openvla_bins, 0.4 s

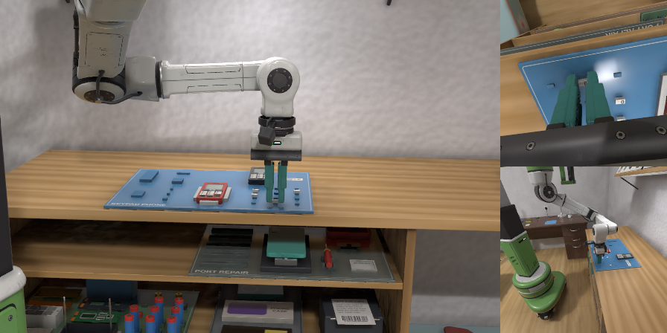R 49 55 1228, -1 97 24, -100 -3 6, 12. Base. Camera 366, 1 -97 -23

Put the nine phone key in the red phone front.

102 113 129 128 128 128 27 128 128 128
